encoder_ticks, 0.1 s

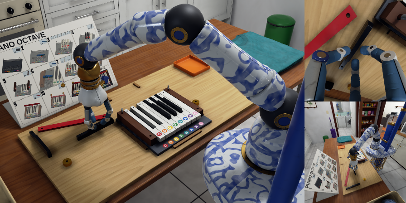R joints -39 45 -12 77 10 59 -154, 532 294 58, 0 0 -100, -100 0 0, 24, tips 0 -20 146, 17 10 147, -17 10 147. Torso joints 477. Base. Camera -248 689 765, 62 -51 -59, -64 -76 -2
1603,2563,1914,2928,2160,2714,292,24,0,-20,146,17,10,147,-17,10,147,477,0,0,2048

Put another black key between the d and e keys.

1604,2570,1917,2932,2160,2702,292,24,0,-20,147,17,9,147,-17,10,147,477,0,0,2048
